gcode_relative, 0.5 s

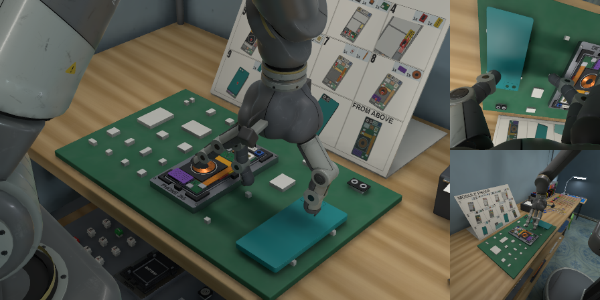R 509 71 72, 0 2 -100, -25 97 2, 89, tips 0 -57 176, 30 124 157, 0 55 178, -30 124 157. Base. Camera -72 -533 692, 52 65 -55, 77 -63 -2

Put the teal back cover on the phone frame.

G91 G1 X3.8 Y-37.1 Z-6.6 A0.0 B0.3 C-8.6 S89.3
